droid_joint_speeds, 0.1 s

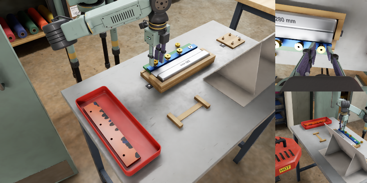R joints 41 108 -67 106 -65 106 -124, 637 123 76, 0 0 -100, 29 -96 0, 33. Torso joints 566. Base. Camera 1213 -238 603, -62 30 -73, 45 89 -1

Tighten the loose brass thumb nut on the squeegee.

[-0.05, -0.08, 0.07, 0.03, -0.11, 0.08, -2.16, 0.73, -0.004, 0.000, 0.000, 0.00]
